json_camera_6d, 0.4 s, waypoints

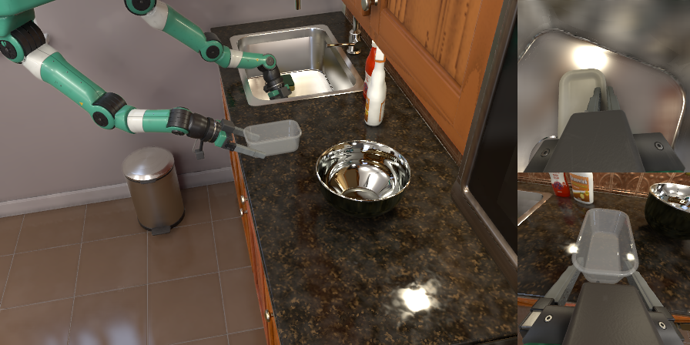R -2 -78 1460, 86 25 45, 21 62 -75, 77. L 130 -201 1955, 42 89 18, -77 45 -45, 11. Base. Camera 1864, -6 -76 -65
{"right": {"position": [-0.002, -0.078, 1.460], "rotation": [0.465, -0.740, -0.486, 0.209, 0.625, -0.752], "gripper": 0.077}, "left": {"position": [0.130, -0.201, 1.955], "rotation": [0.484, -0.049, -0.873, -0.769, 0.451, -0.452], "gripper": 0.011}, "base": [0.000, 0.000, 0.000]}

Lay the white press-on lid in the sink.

{"right": {"position": [0.017, -0.076, 1.494], "rotation": [0.471, -0.726, -0.501, 0.169, 0.632, -0.756], "gripper": 0.067}, "left": {"position": [0.130, -0.198, 1.957], "rotation": [0.485, -0.048, -0.873, -0.769, 0.452, -0.452], "gripper": 0.026}, "base": [0.000, 0.000, 0.000]}
